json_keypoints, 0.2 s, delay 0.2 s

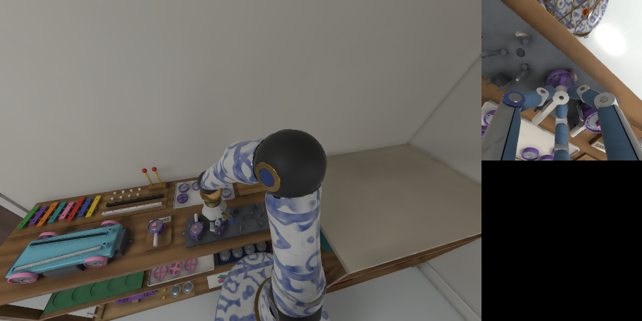R 364 155 852, -1 0 -100, -16 99 1, 19, tips 0 -20 146, 15 9 147, -14 7 147. Base. Camera 22 133 1484, 73 -17 -66, -22 -98 0
{"arm": {"points": [365.9, 154.5, 972.5, 367.5, 135.7, 852.4, 361.3, 174.3, 852.6], "thumb": [0.0, -19.5, 146.4], "index": [14.7, 9.3, 146.9], "middle": [-13.9, 7.2, 146.7]}, "base": [0.0, 0.0, 0.000]}

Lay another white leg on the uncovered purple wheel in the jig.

{"arm": {"points": [365.4, 148.3, 964.6, 365.1, 142.1, 844.2, 362.7, 165.8, 845.3], "thumb": [0.0, -11.9, 143.4], "index": [8.3, 3.9, 143.3], "middle": [-9.3, 3.2, 144.2]}, "base": [0.1, 0.1, 0.000]}
